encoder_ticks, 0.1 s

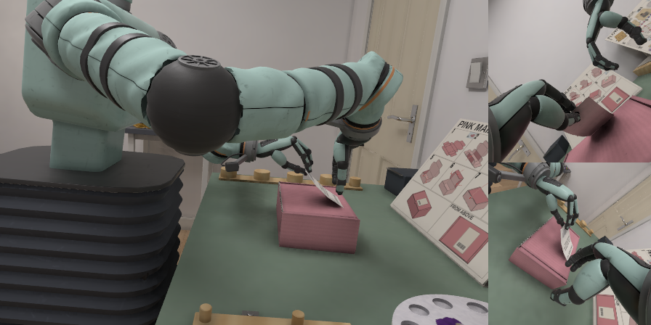R joints 57 57 -43 97 119 -80 -14, 499 -161 953, 0 2 -100, 18 98 2, 45, tips 13 10 104, 18 68 105, 4 68 105. L joints 49 21 -75 115 -4 -115 120, 461 -21 942, 77 -4 -64, -64 3 -77, 0, tips 13 -35 104, 17 -43 105, 3 -44 105. Torso joints 251. Base. Camera 324 -799 1117, 0 98 -21, 100 1 8
2701,2699,1559,3157,3407,1139,1886,45,13,10,104,18,68,105,4,68,105,2609,2289,1198,3359,2006,743,3409,0,13,-35,104,17,-43,105,3,-44,105,251,0,0,2048

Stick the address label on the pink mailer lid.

2722,2626,1530,3123,3370,1143,1872,45,13,11,104,18,67,105,4,68,105,2577,2284,1175,3345,1976,748,3424,0,16,-46,100,17,-35,102,4,-40,103,251,0,0,2048
